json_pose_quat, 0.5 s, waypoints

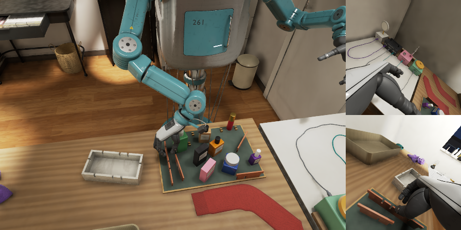R 519 -227 91, 21 0 -98, 0 -100 0, 17, tips 15 31 124, 21 63 125, 4 63 125. L 403 401 308, 43 -81 -41, -68 -58 44, 96, tips 15 12 123, 21 -106 124, 4 -106 125. Base. Camera 983 -286 802, -67 11 -74, 16 99 0
{"right": {"position": [0.519, -0.227, 0.091], "rotation": [0.002, -0.994, -0.002, -0.106], "gripper": 0.017, "thumb": [0.015, 0.031, 0.124], "index": [0.021, 0.063, 0.125], "middle": [0.004, 0.063, 0.125]}, "left": {"position": [0.403, 0.401, 0.308], "rotation": [0.386, 0.804, -0.241, 0.382], "gripper": 0.096, "thumb": [0.015, 0.012, 0.123], "index": [0.021, -0.106, 0.124], "middle": [0.004, -0.106, 0.125]}, "base": [0.000, 0.000, 0.000]}

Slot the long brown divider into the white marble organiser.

{"right": {"position": [0.516, -0.228, 0.050], "rotation": [0.002, -0.994, -0.006, -0.106], "thumb": [0.015, 0.030, 0.124]}, "left": {"position": [0.403, 0.401, 0.309]}}
